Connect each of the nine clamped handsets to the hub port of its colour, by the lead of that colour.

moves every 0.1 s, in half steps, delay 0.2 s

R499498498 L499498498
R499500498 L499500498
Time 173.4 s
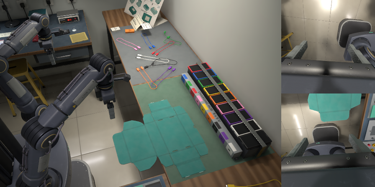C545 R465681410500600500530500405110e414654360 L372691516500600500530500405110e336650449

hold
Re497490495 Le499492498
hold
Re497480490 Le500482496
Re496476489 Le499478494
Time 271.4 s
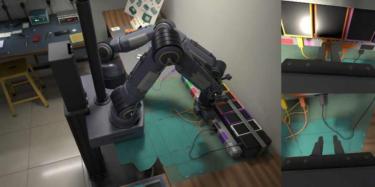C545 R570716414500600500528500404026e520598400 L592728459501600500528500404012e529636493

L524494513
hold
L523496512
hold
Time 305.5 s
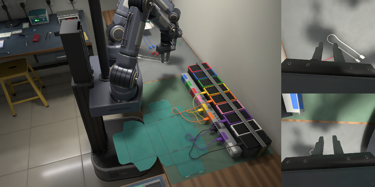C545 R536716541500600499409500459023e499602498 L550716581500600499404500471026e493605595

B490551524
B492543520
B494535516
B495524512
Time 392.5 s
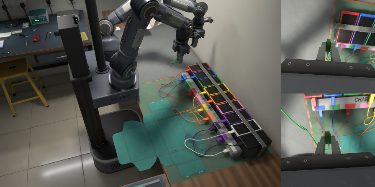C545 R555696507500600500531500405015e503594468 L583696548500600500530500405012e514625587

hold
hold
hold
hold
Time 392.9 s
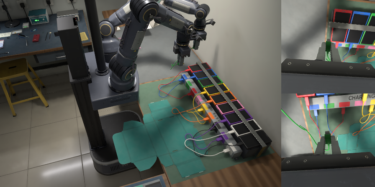C545 R555696504500600500529500404015e503594463 L584696544500600499529500404012e516626581

L498498501
R497498502
hold
hold
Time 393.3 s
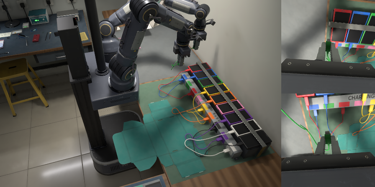C545 R555696503500600500529500404015e503594463 L584696543500600500529500404012e516626581

hold
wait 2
R500502500 L497500499
R509518492 L496508498
R520536483 L497518495
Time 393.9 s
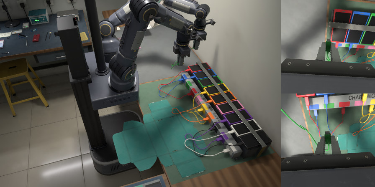C545 R555696503500600500529500404015e503594463 L584696544500600500529500404012e516626581

R528560465 L498530492
R530580449 L497540490
R526596454 L497548490
R519602474 L497550490500502500500
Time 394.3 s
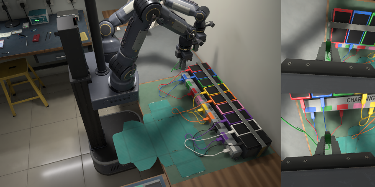C545 R559703500500600500529500404015e508595465 L584700543500600500529500404012e517627580

R510610489499502498500 L498548492
R504608502 L497538495
R497596523 L496528498
R497576542 L497516499
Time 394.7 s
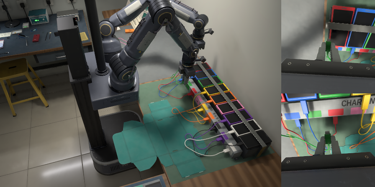C545 R563725493500600500529500404015e523603471 L584710540499600500528500404012e519630579

R498546548 L497508499
R500518542
R498502524
R499498510
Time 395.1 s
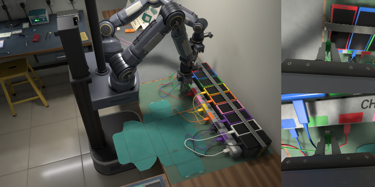C545 R563742500500600500529500404015e534612482 L584715540499600500528500404012e520632579

hold
hold
hold
hold
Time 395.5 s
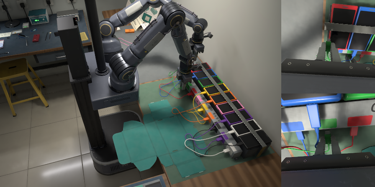C545 R564742503500600500529500404015e534613484 L583715540500600500528500404012e520632579

R505498504
R513498506
R516498507
R513496506
R513496506
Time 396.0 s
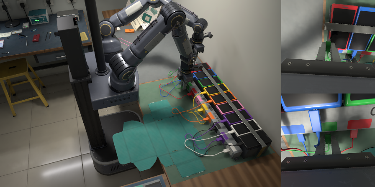C545 R566742504500600500529500404015e535613484 L583715540500600500528500404012e520632579

R521494508
R528494511
R535494512
R536494513
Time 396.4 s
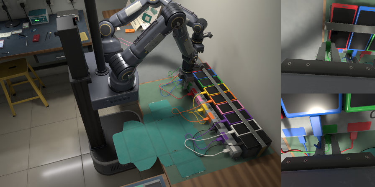C545 R566742504497600499528499404015e536615484 L583715540500600500528500404012e520632579

R535496512505500490500 L501500502
hold
hold
R537494515
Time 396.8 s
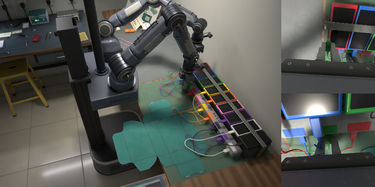C545 R566742504495600498528500404015e537616484 L583715540500600500528500404012e520632579

R539494518
R541494517
hold
hold
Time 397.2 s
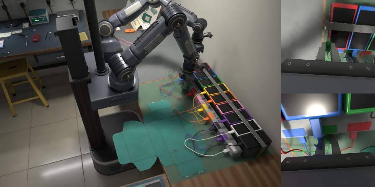C545 R566742504494600498527499404015e537616484 L583715540500600500528500404012e520632579

R521498508
R503502501
R492500498
R485500495
hold
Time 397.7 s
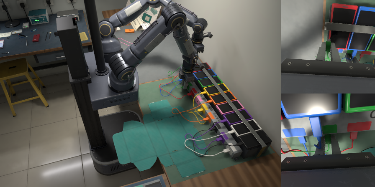C545 R566742504498600500528500404015e536615484 L583715540500600500528500404012e520632579

hold
hold
R496498500
hold
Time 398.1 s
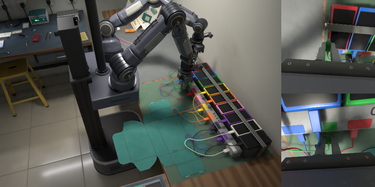C545 R565742503500600500528500404015e535613484 L584715540500600500528500404012e520632579

R501498502
R505498504
R508498505
R512498504
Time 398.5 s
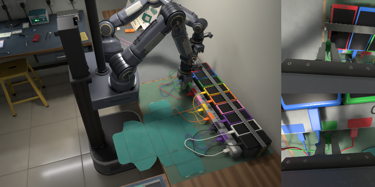C545 R565742503500600500528500404015e535613484 L583715540500600500528500404012e520632579

R515496505
R519494508
R524494509
R530494510
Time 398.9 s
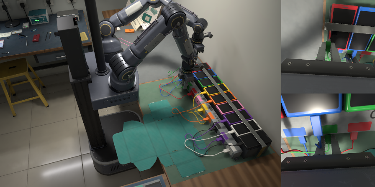C545 R566742504499600500528500404015e536614484 L583715540500600500528500404012e520632579

R528494509
R528494509
hold
hold
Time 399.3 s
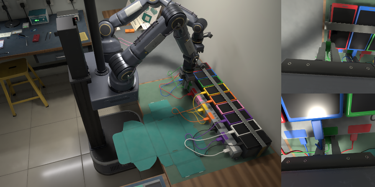C545 R567742504497600499528500404015e537615484 L583715540500600500528500404012e520632579

R528494509
R530492510
R530492510
hold
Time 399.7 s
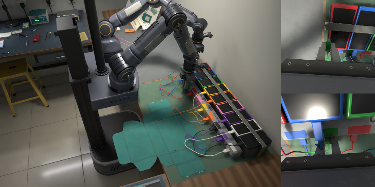C545 R568742505497600499529500404015e537616484 L583715540500600500528500404012e520632579

hold
hold
hold
hold
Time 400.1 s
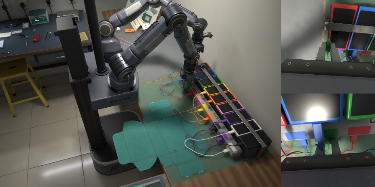C545 R568742505497600499529500404015e537616484 L583715540500600500528500404012e520632579

R518494506
R509496504
R500498500
R492498498
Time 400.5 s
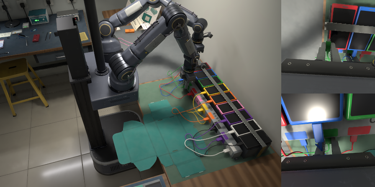C545 R568742505498600499528500404015e536615484 L583715540500600500528500404012e520632579

R491498496
hold
hold
R497498499500500500500
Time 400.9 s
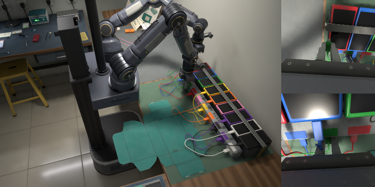C545 R568742505501600501528500404015e536614484 L584715540499600500528500404012e520632579

hold
hold
hold
R498498501500500500500
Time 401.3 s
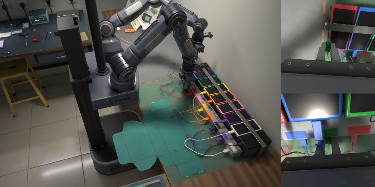C545 R568742505502600501528501404015e536614484 L583715540500600500528500404012e520632579

hold
hold
hold
R497498499500500500511
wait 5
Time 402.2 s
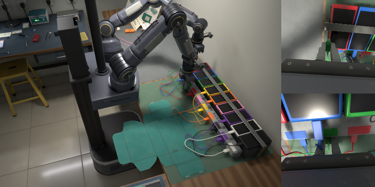C545 R568742505502600501529501404016e536614484 L583715540499600500528500404012e520632579

R498494501
R493472497498500501500
R487444489
R478418476
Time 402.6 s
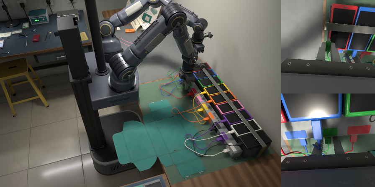C545 R568742505502600501528501404026e535614484 L583715540499600500528500404012e520632579

R470406458 L497498495
R461414435 L494500475
R450432418499500503500 L492502451
R444452403 L488504423501500497500
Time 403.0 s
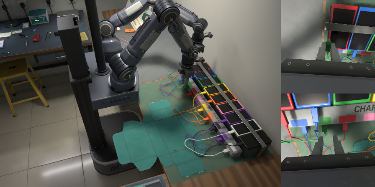C545 R564727500501600501528500404026e524604476 L583715540499600500528500404012e520632579

R441468398 L485506402
R437480396 L481508390
R437488396 L477510388
R442496404 L475512393
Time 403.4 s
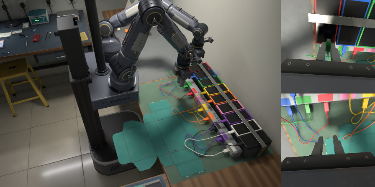C545 R553716481500600501529501404026e508596459 L582716525500600500528500404012e521633570

R445502412 L479518396501500497500
R457506433 L488532407e506546429
R471508457 L498542427
R487506482 L512540465
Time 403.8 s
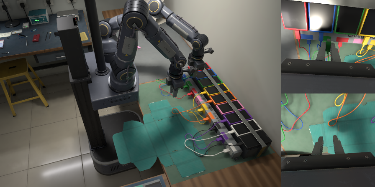C545 R541715460500600501528501404026e494594448 L577719502501600501528500404012e522638553

L515530491
R498498501 L511516503
hold
hold
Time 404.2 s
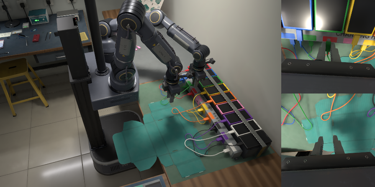C545 R538716454500600501528501404026e491594447 L579727492501600501528500404012e523647544

hold
hold
L498498504
R499498503
L498498504
